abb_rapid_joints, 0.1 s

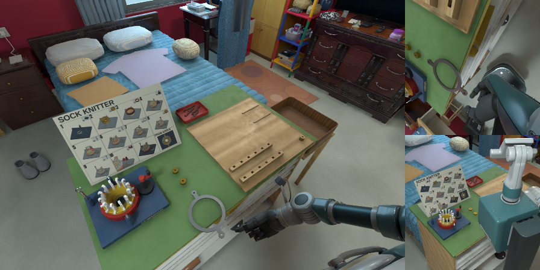R joints -8 71 -46 94 139 -38 39, 291 -224 46, -1 100 -7, 27 -6 -96, 9, tips 15 29 124, 15 64 126, 7 43 74, -10 40 66, -21 39 59. Torso joints 805. Base. Head -20 47. Camera 125 -34 746, 64 -23 -73, -34 -94 0
MoveAbsJ [-7.5,71.5,-45.8,93.9,139.3,-38.3,39.3], vmax, fine, tool0;
g_MoveTo 9.4;
Set_thumb [15.3,29.4,124.3];
Set_index [15.2,64.4,125.6];
Set_middle [6.7,43.3,73.8];
Set_ring [-9.6,39.9,66.2];
Set_little [-21.1,39.1,59.4];
Set_torso [804.6];
Set_base [0.0,0.0,0.0];
Set_head [-20.0,47.1];

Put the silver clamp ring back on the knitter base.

MoveAbsJ [-4.8,66.3,-46.9,87.9,136.6,-40.6,39.4], vmax, fine, tool0;
Set_thumb [15.4,29.4,124.3];
Set_index [15.0,65.0,125.6];
Set_middle [6.6,43.8,73.6];
Set_ring [-9.7,39.7,65.9];
Set_little [-20.9,39.1,59.4];
Set_base [0.0,-0.1,0.0];
